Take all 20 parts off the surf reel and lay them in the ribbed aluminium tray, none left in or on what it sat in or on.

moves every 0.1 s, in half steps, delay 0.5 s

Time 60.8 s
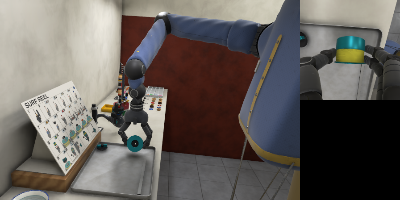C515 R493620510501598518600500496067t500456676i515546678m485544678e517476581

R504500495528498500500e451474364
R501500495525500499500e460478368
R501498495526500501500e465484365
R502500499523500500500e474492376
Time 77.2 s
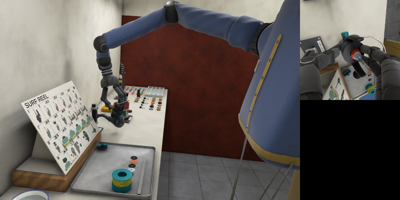C515 R459594573529595490590469468052t500462676i515537678m485536677e533461594

R503496498t500510498i500492499m500493499
R503496498t500522494i500483496m500484496
R503496498t500533487i500473492m500473492
Rt500528489
Rt500523492i500481495m500479494
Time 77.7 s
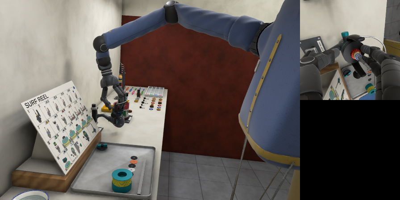C515 R459594573529595490590469468052t500462676i515537678m485536678e533461593

R501496497t500531487i500475492m500473491
Rt500533485i500473491m500471490
Rt500534485m500470490
Ri500472491
hold
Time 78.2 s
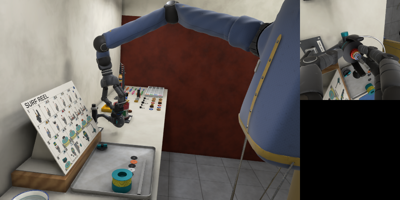C515 R459594573529595490590469468035t500472675i515529677m485530677e533461594

R500498500
R501498502
R500500504500498500500
R499500503500486500500
R499498498501472502500
R498498497501462502500
R498500497499456503500
R499500494499452503500i500472490m500469489
